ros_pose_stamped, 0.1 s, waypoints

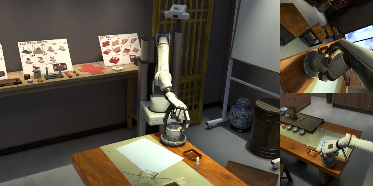R 616 -78 94, 30 -30 -91, 71 71 0, 91, tips 22 10 177, 34 121 178, 9 124 178, -14 57 94, -31 55 85. Camera 2177 -654 926, -91 21 -36, 22 97 2
pose: {position: {x: 0.6160, y: -0.0776, z: 0.0935}, orientation: {x: 0.375, y: 0.902, z: -0.081, w: 0.200}}
gripper: {position: 0.0911}
thumb: {thumb_x: 0.0216, thumb_y: 0.0100, thumb_z: 0.1766}
index: {index_x: 0.0339, index_y: 0.1214, index_z: 0.1780}
middle: {middle_x: 0.0087, middle_y: 0.1235, middle_z: 0.1779}
ring: {ring_x: -0.0137, ring_y: 0.0566, ring_z: 0.0936}
little: {little_x: -0.0305, little_y: 0.0552, little_z: 0.0845}

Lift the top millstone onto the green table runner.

pose: {position: {x: 0.6153, y: -0.0773, z: 0.0859}, orientation: {x: 0.375, y: 0.901, z: -0.082, w: 0.201}}
gripper: {position: 0.0694}
thumb: {thumb_x: 0.0215, thumb_y: 0.0121, thumb_z: 0.1766}
index: {index_x: 0.0340, index_y: 0.1186, index_z: 0.1779}
middle: {middle_x: 0.0096, middle_y: 0.1205, middle_z: 0.1780}
little: {little_x: -0.0303, little_y: 0.0551, little_z: 0.0843}
